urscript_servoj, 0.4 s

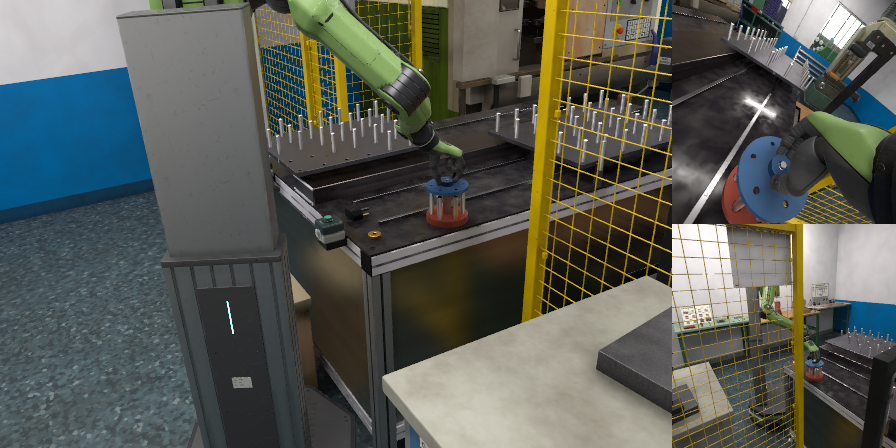R joints -24 46 86 -53 93, 308 -552 127, 6 -5 -100, 36 -93 7, 29, tips 16 24 125, 24 68 125, 6 69 126, -11 43 56. Torso joints 943. Base. Camera -1259 -328 747, 90 6 -43, 3 -100 -7
servoj([-0.4193, 0.8046, 1.5063, -0.9266, 1.6208])
rq_move(178)
set_thumb([0.016, 0.024, 0.125])
set_index([0.024, 0.068, 0.125])
set_middle([0.006, 0.069, 0.126])
set_ring([-0.011, 0.043, 0.056])
set_torso([0.943])
set_base([0.000, 0.000, 0.0000])

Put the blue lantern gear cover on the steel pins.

servoj([-0.3827, 0.7667, 1.4365, -0.8812, 1.5834])
rq_move(217)
set_thumb([0.016, 0.036, 0.122])
set_index([0.023, 0.063, 0.124])
set_middle([0.006, 0.063, 0.124])
set_base([0.000, 0.000, -0.0001])
